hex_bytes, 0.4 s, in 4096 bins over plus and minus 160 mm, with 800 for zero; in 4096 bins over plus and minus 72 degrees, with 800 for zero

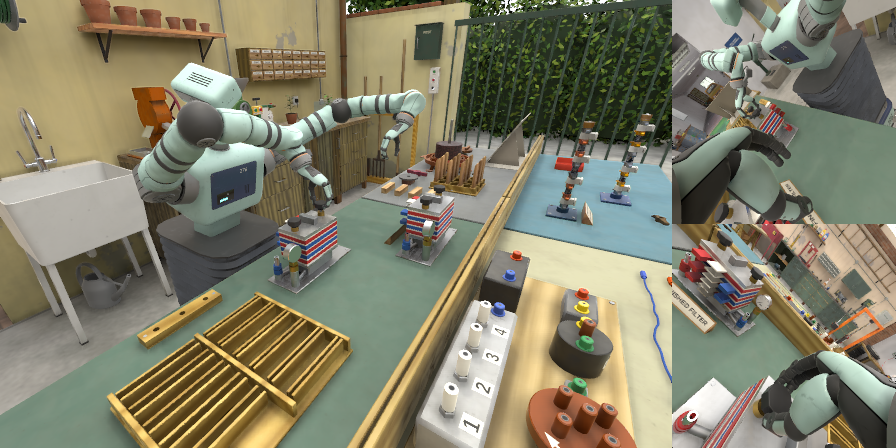R -57 353 870, 1 100 0, 78 -1 -62, 28, tips 11 19 104, 20 59 105, 5 60 105. L 195 286 1160, 0 100 0, 76 0 66, 48, tips 13 -9 104, 20 -70 105, 5 -70 105. Base. Camera 537, -1 44 90, 100 3 0

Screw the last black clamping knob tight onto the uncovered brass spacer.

8007FE7FF80480281CD557FF75C8438068568158058538227FD7FC7FE800800800677800800800800800800800800800800800800
